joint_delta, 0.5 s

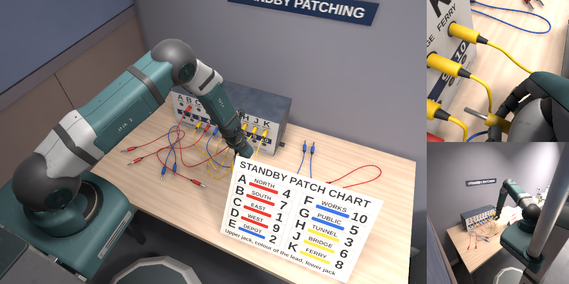R joints 23 66 92 6 87, 600 -187 85, 41 48 -77, -11 -82 -57, 2, tips 18 34 106, 18 57 108, 6 45 62. Torso joints 792. Base. Camera -69 -433 963, 58 30 -76, 42 -91 -5

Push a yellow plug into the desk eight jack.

R483524443538531498t501509496i502490494m500500500 B500500500
